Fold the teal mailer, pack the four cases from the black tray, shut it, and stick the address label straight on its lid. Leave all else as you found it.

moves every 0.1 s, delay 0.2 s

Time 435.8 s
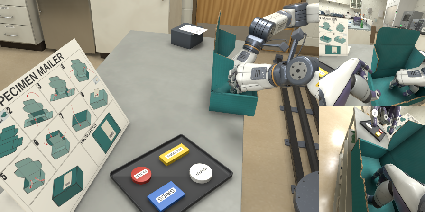C536 R575648482499600500426499432029t515518624i514580626m507543574r490540566l479539559e645607563 L566619445508571570598507481033t515486624i515419625m507456574r490460566l478460559e632599337

Rt501491501i501495500
Ri501495500
Rt501493501
hold
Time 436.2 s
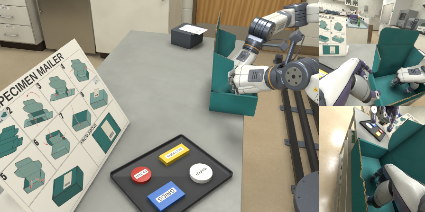C536 R575648483499600500426499432029t516515625i515575626m507543574r490540566l479539559e645607563 L566619444510570570598507480033t515486624i515420625m507456574r490460566l478460559e632599337

Rt500494500i500497499
Rt500495500 L499500502
Rt500495500
Rt500496500i500501500
Ri500502500 L499501500
Rt500497500i500503500 Lt500499500i500501500
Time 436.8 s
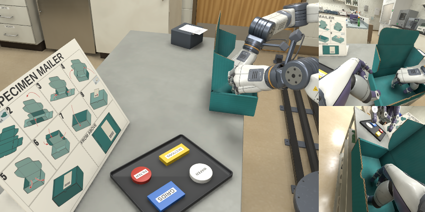C536 R576648483500600500426500432026t516516625i515572625m507543574r490540566l479539559e645607563 L566618444510570570598507480033t515486624i515420625m507456574r490460566l478460559e632599338

Ri500503501 L494488496496501503500t500497500i500504500
Rt499497501 L487469490490502507500t501492499i501508499m500500498r500499498l501500498e491488504
Rt499498501 L482455490485503509500t501496500i501504500m499500500r500499500l501500500e483485509
Ri499504501 L481451497484503510500t501490499i501509499m500500498r500500498l500500499
Rt499498500 L480453510484503511500t500499500i500501500m500500501r500500501l500501501
